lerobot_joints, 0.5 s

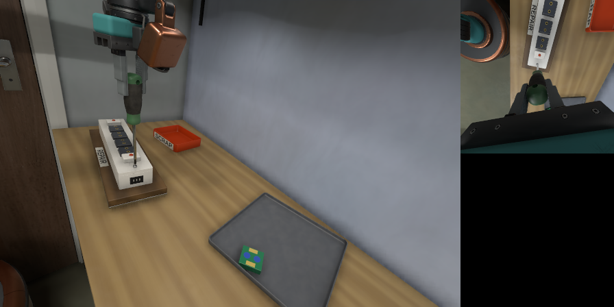R joints -5 -6 94 0 91 58, 591 46 274, 1 0 -100, 80 61 1, 33. Camera 584 -435 389, 43 78 -45, 90 -39 19
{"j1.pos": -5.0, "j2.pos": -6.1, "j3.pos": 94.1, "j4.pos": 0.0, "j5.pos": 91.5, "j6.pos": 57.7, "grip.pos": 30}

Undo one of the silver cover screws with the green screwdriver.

{"j1.pos": -5.3, "j2.pos": -5.9, "j3.pos": 93.9, "j4.pos": -0.2, "j5.pos": 92.0, "j6.pos": 130.4, "grip.pos": 21}
